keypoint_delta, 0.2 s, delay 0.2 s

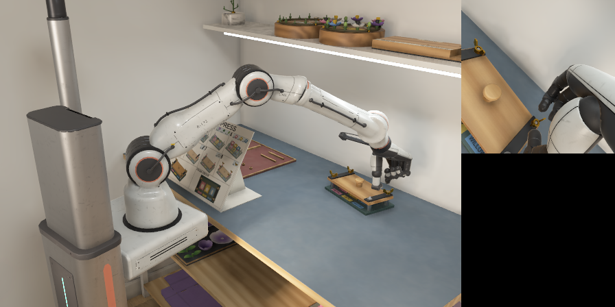R 524 716 1413, 7 100 -4, 70 -2 71, 21, tips 24 37 155, 24 96 157, 9 61 105, -14 57 94, -30 56 85. Base. Camera 799, 0 38 92, 100 1 0

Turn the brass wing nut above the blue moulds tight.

R515500497520499503488499513t500500500i500500500m500500500r500500499l500500500 B500500500
